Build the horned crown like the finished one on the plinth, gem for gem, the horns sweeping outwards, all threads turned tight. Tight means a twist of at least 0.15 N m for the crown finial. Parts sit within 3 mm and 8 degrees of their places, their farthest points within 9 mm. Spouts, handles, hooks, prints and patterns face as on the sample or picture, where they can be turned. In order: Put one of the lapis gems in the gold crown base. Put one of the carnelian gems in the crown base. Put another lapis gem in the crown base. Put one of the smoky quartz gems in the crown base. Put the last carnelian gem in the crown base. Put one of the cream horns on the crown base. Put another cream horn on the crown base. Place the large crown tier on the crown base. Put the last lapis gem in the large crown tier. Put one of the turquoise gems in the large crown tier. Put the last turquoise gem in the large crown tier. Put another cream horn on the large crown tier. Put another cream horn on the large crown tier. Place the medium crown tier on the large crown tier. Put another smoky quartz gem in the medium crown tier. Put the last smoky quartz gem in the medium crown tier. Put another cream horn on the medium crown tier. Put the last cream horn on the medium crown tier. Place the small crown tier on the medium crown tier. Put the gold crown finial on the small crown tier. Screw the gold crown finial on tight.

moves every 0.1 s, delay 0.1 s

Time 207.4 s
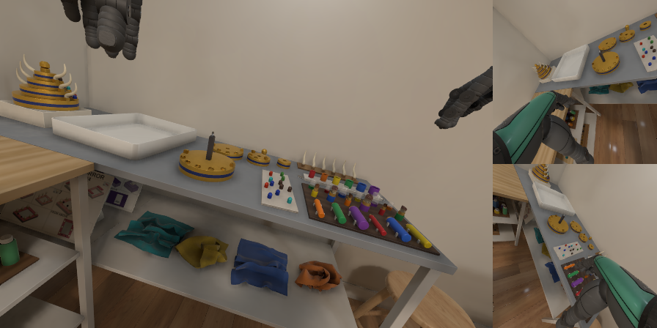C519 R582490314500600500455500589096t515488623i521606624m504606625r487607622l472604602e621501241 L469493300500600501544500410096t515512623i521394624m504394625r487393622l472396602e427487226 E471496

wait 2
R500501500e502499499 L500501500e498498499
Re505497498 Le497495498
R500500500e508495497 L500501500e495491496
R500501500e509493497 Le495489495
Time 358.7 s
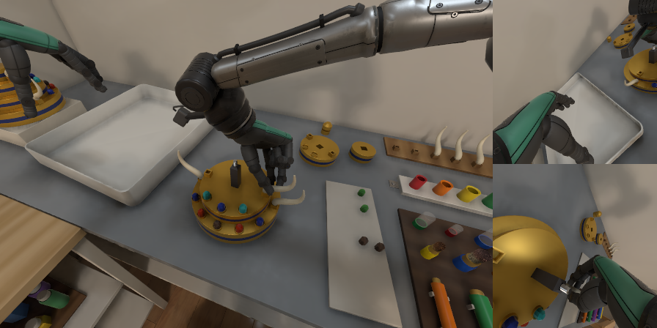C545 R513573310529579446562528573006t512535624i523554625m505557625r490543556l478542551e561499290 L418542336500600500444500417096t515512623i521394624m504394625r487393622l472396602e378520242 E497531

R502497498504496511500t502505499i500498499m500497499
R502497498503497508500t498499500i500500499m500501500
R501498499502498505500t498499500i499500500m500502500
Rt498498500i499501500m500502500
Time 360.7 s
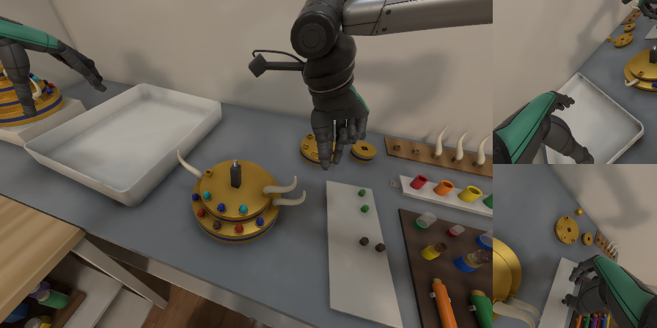C545 R542562318510587452561533572024t515527624i523566625m507566625r490540566l478539560e593496277 L418542336500600500444500417096t515512623i521394624m504394625r487393622l472396602e378520241 E497531

R558506515503507502500e533514478
R558506515503509503500e530515478
R557505514504510503500e527515478
R557505514505512502500e524516479
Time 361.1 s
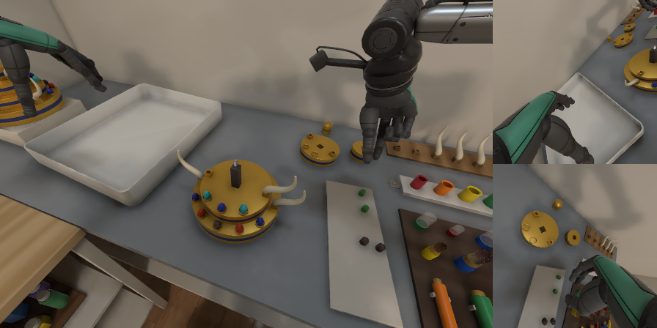C545 R565564324501589454567533566024t515527624i523566625m507566625r490540566l478539560e607502269 L418542335500600500444500417096t515512623i521394624m504394625r487393622l472396602e378520241 E497531

R558505514506513502500e520515481
R558505514506514502500e519519482
R558505513507515502500
R556506512508517502500
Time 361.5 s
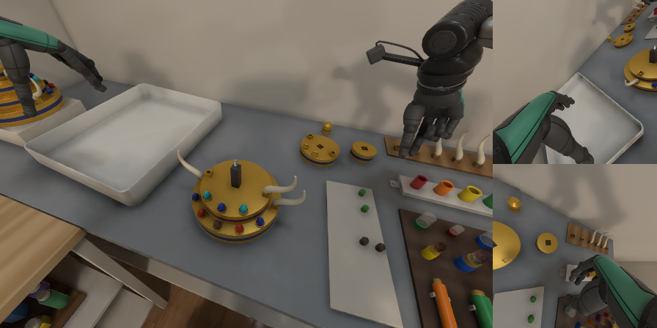C545 R591567332488592463578532554024t515527624i523566625m507566625r490540566l478539560e618511259 L418542336500600500444500417096t515512623i521394624m504394625r487393622l472396602e378520241 E497531

R553505512508517503500
R550505511508517503500
R548505511508518502500
R546505510509518502500
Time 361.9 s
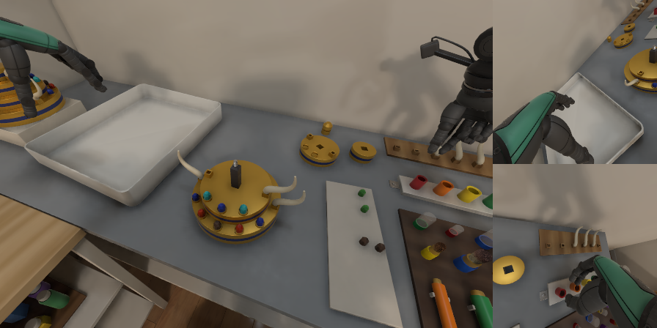C545 R612569337476594477588531537024t515527624i523566625m507566625r490540566l478539560e621516255 L418542336500600500444500417096t515512623i521394624m504394625r487393622l472396602e378520241 E497531

R543504509509518502500
R542504508509518502500
R542505508508518502500
R542505509509518502500
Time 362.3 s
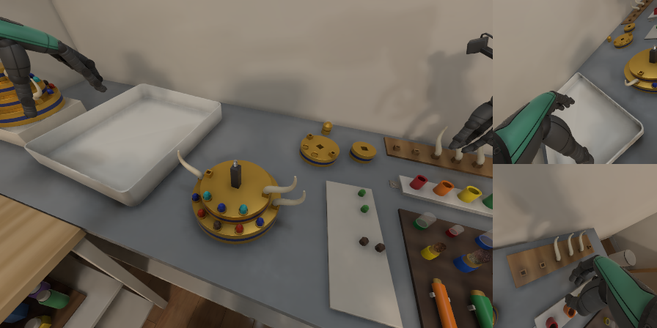C545 R629571342469595495594531517024t515527624i523566625m507566625r490540566l478539560e623519254 L418542336500600500444500417096t515512623i521394624m504394625r487393622l472396602e378520241 E497531

R541506509509518502500
R541507508509518501500
R540508508508518502500
R540510509508518502500
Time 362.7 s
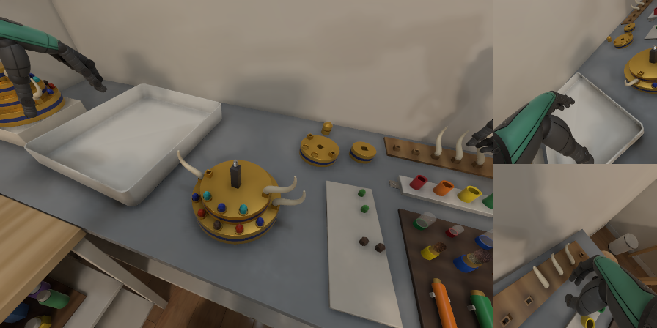C545 R646574346468593515594533497024t515527624i523566625m507566625r490540566l478539560e622520256 L418542336500600500444500417096t515512623i521394624m504394625r487393622l472396602e378520241 E497531

R539513509509518502500
R532516507507515501500
R520517504505510500500
R509514502
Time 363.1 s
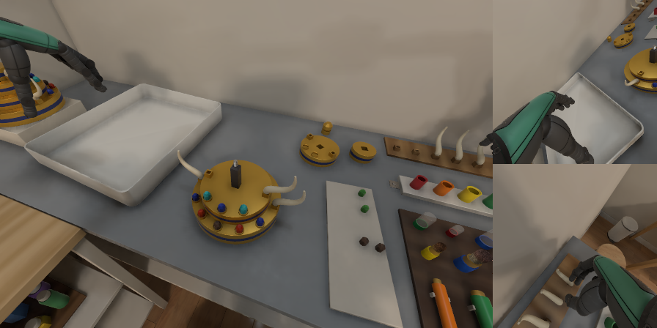C545 R659578350469590530591537481024t515527624i523566625m507566625r490540566l478539560e620522260 L418542336500600500444500417096t515512623i521394624m504394625r487393622l472396602e378520241 E497531

hold
R501501500500500500500
hold
hold
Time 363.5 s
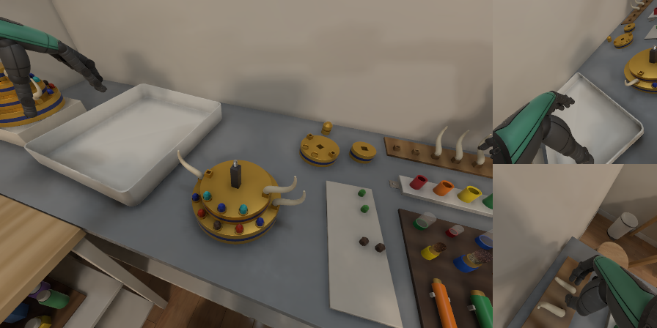C545 R662582351470590533590538478024t515527624i523566625m507566625r490540566l478539560e619524262 L418542336500600500444500417096t515512623i521394624m504394625r487393622l472396602e378520241 E497531

R499500500
hold
hold
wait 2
R501505500
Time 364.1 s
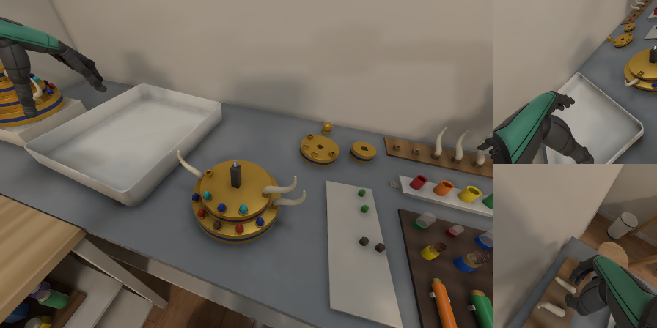C545 R662582351470590533590538478024t515527624i523566625m507566625r490540566l478539560e619524262 L418542336500600500444500417096t515512623i521394624m504394625r487393622l472396602e378520241 E497531

R501511500t500503500i500497500m500498500
R500514501t500505500i500495500m500495500
R500512501t500505500e498501502
R500507500t500504500i500495500m500495500
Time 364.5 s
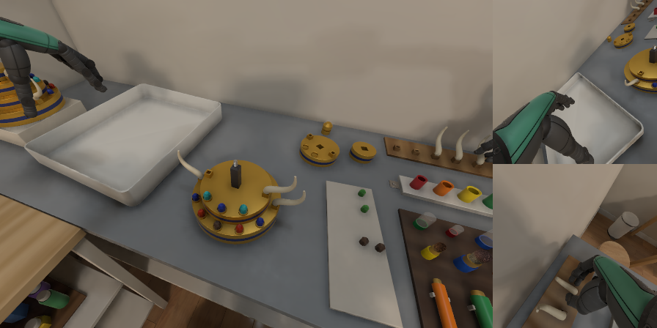C545 R662586351470590533590538478018t515531624i523563625m507563625r490540566l478539560e619525262 L418542336500600500444500417096t515512623i521394624m504394625r487393622l472396602e378520241 E497531

Rt500504500i500495500m500495500
Rt500504500i500495500m500495500
Rt500504500i500495500m499500500
Rt500499500i500495500
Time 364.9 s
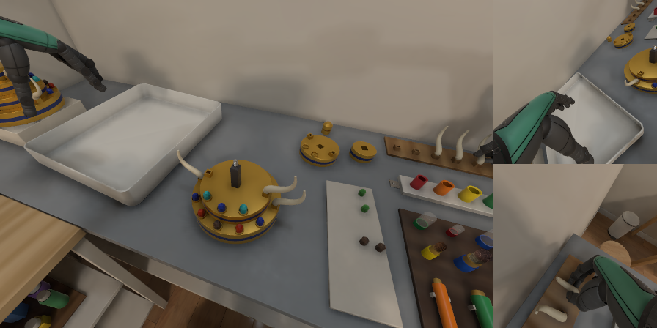C545 R662588351470590533590538478009t515534625i523557626m507559626r490540566l478539560e618525263 L418542335500600500444500417096t515512623i521394624m504394625r487393622l472396602e378520241 E497531

Rt500505498i500498499m500496498
Rt501513495i499495497m500492497r500500498l501500498
Rt502521492i498493496m500490496r500500497
Rt502520492i498491496m499490496l501500497
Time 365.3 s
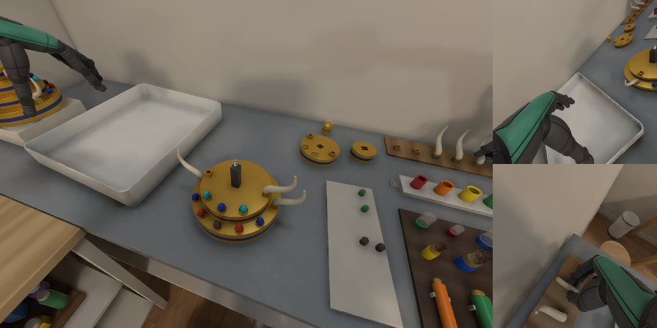C545 R662588351470590533590538478007t515535624i524556625m506558625r490540565l479539559e618525263 L418542335500600500444500417096t515512623i521394624m504394625r487393622l472396602e378520241 E497531

Rt502519493r500500497
Rr500500497l500500498
R499499500l500500498
Rr499500497l500500498
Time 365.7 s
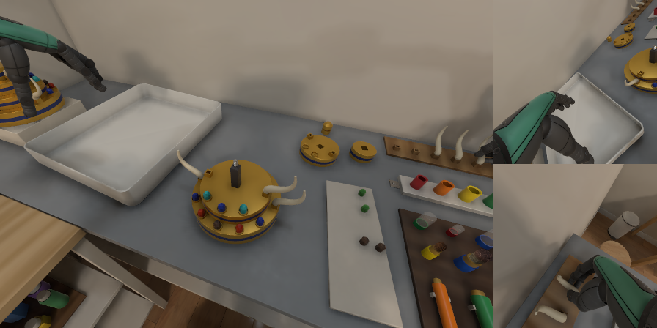C545 R662588351470590533590538478006t515536624i523556625m506558625r491540561l479539556e618525263 L418542335500600500444500417096t515512623i521394624m504394625r487393622l472396602e378520241 E497531

hold
Rr500501497l500501498
hold
hold
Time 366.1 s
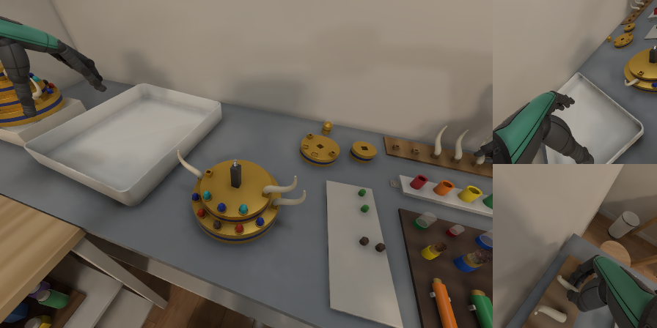C545 R662587351470590533590538478006t515536624i523556625m506558625r490541558l479540553e618525263 L418542335500600500444500417096t515512623i521394624m504394625r487393622l472396602e378520241 E497531

R500491500r500501498l500501498
R499481500
R491469501
R480464502501498500500r499501499l500501499
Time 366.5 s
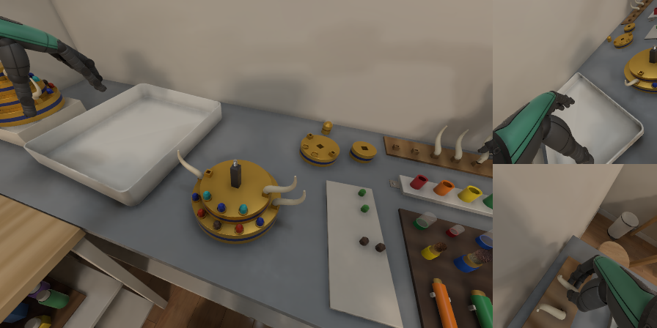C545 R661581351470590533590538478006t515536624i523556625m506558625r490542556l478541551e619523261 L418542335500600500444500417096t515512623i521394624m504394625r487393622l472396602e378520241 E497531

R464471504501497500500
R452484504500495500500e506492488
R444493506499495500500e503494492
R443495506500495500500e502496496
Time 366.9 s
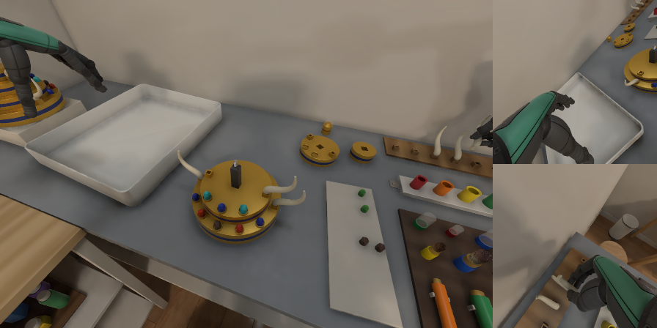C545 R643573353469590532591537484006t515536624i523556625m506558625r490542556l478542551e621520257 L418543336500600500444500417096t515512623i521394624m504394625r487393622l472396602e378520242 E497531

R442497506500495500500e500498500
R442495506500494501500e496496503
R443495506500494501500e495494507
R443495505500494501500e493492510
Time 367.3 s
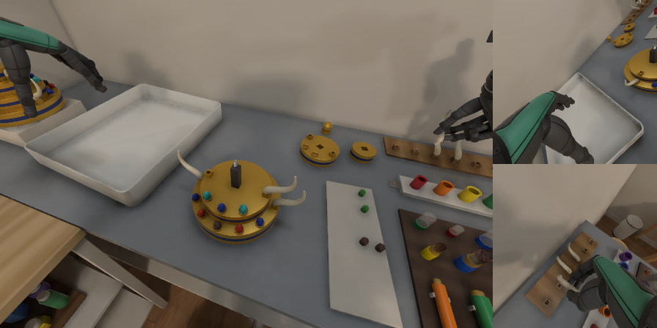C545 R619571355467590530592537490006t515536624i523556625m506558625r490542556l478542551e620518258 L418542336500600500444500417096t515512623i521394624m504394625r487393622l472396602e378520241 E497531

R443496504500494501500
R442495504500493500500
R443496502500492500500
R443495500500491501500e490492512
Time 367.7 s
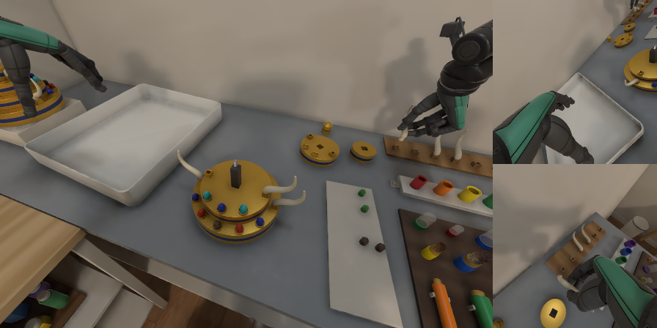C545 R596569356465590526593537499006t515536624i523556625m506558625r490542556l478542551e617515263 L418542336500600500444500417096t515512623i521394624m504394625r487393622l472396602e378520241 E497531

R443495498500490501500e489491513
R443495497500489500500e488489512
R443495496500488501500
R444495494500487501500
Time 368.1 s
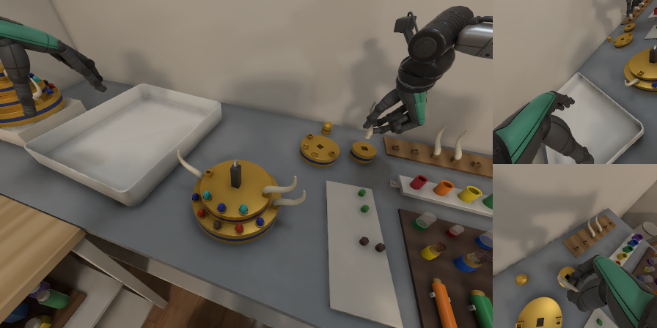C546 R573567354461590521592537513006t515536624i523556625m506558625r490542556l478542551e612511268 L418542335500600500444500417096t515512623i521394624m504394625r487393622l472396602e378519241 E497531

R444494492501486501500
R444495490501485501500e486491512
R444495489501484501500
R444494488501483501500
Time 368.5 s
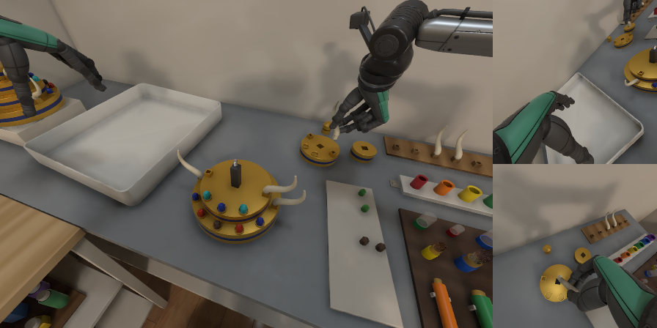C545 R550565350457589513587538532006t515536624i523556625m506558625r490542556l478542551e606508273 L418542335500600500444500417096t515512623i521394624m504394625r487393622l472396602e378519241 E497531

R445495486500482500500
R446494485500481501500e482493513
R447495483501480501500e482491511
R448494483501480501500
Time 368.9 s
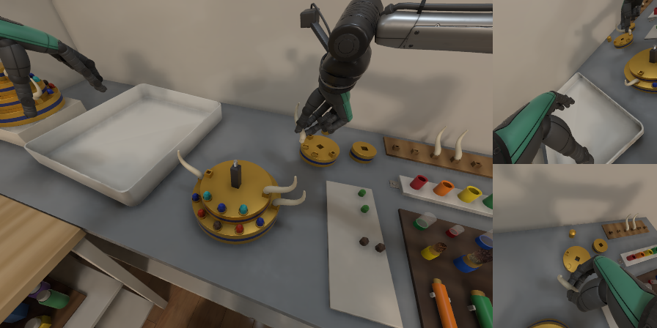C545 R528564343454589502576537554006t515536624i523556625m506558625r490542556l478542551e599506278 L418542336500600500444500417096t515512623i521394624m504394625r487393622l472396602e378520241 E497531

R449495482501480501500
R449494482501481501500
R449496481501480501500e478496512
R449496481501480501500e475495512
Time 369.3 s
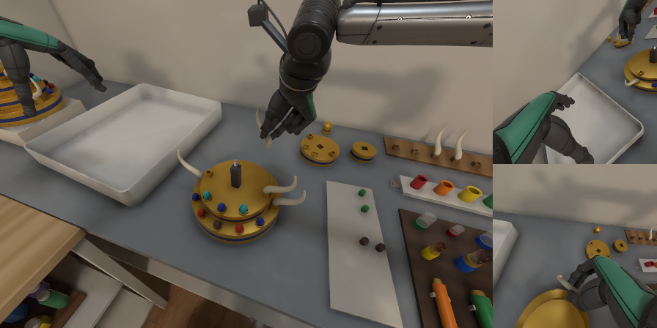C545 R507562335455589491558537573006t515536624i523556625m506558625r490542556l478542551e590504283 L418542335500600500444500417096t515512623i521394624m504394625r487393622l472396602e378520241 E497531

R450497482501480501500e474497512
R450500482501481501500e473499512
R451503482500481501500e471501512
R455506483500483501500e472503511
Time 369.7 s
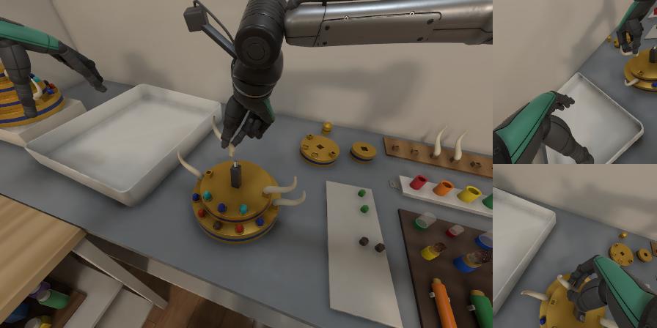C545 R487562327458589479535537586006t515536624i523556625m506558625r490542556l478542551e579503288 L418542336500600500444500417096t515512623i521394624m504394625r487393622l472396602e378520241 E497531

R469511488501488501500e481505508
R484514494501493501500
R495510498t502518494m500490495r500501500
hold
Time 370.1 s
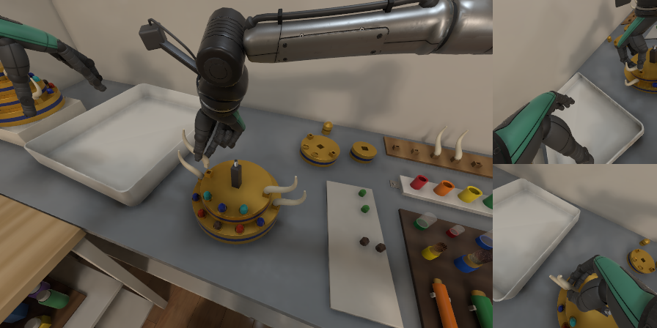C545 R478566324461588475524536590006t515536624i523556625m506558625r490542556l478542551e574504290 L418542336500600500444500417096t515512623i521394624m504394625r487393622l472396602e378520241 E497531

R500500500
hold
hold
hold
hold
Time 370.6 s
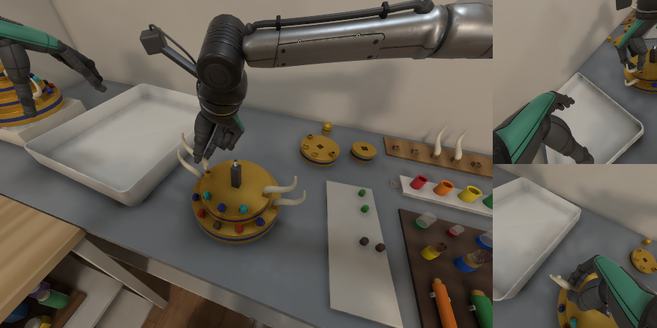C545 R478567324460588475524536590006t515536624i523556625m507557625r490543556l478542551e573505291 L418542336500600500444500417096t515512623i521394624m504394625r487393622l472396602e378520241 E497531

R500499501496501496500
R499498502492501493500
R499498502489501491500
R499499502490501491500
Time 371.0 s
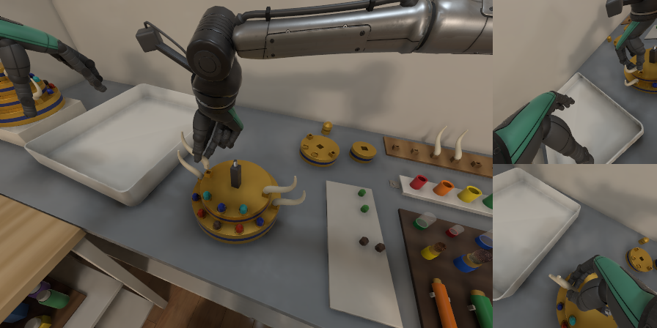C545 R478566324467589467528542586006t515536624i523556625m507557625r490543556l478542551e568505292 L418542336500600500444500417096t515512623i521394624m504394625r487393622l472396602e378520241 E497531

R499500501494501494500
hold
R501499500
hold
